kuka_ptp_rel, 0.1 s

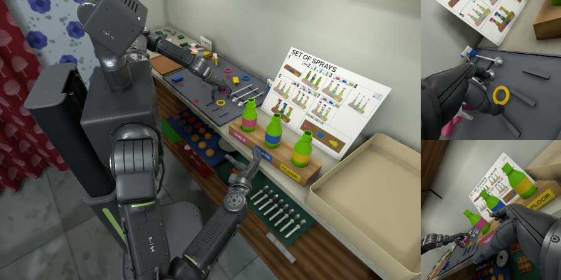R joints -8 48 -21 127 119 -22 11, 375 -71 937, -14 99 0, 99 14 0, 81, tips 13 -10 103, 18 89 104, 3 90 105, -11 90 102, -24 88 86. L joints 65 94 -88 131 44 -46 56, 406 355 865, 0 0 -100, -100 1 0, 56, tips 13 -5 105, 20 -73 105, 6 -73 105, -8 -34 55, -18 -33 50. Torso joints 680. Base. Camera 181 -604 1569, 12 69 -71, 98 -21 -4

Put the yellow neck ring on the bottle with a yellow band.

R: PTP_REL {A1 -0.07, A2 0.01, A3 0.04, A4 0.05, A5 0.01, A6 0.01, A7 -0.03}
L: PTP_REL {A1 -0.65, A2 -0.57, A3 -0.63, A4 -0.42, A5 -1.69, A6 0.54, A7 1.24}
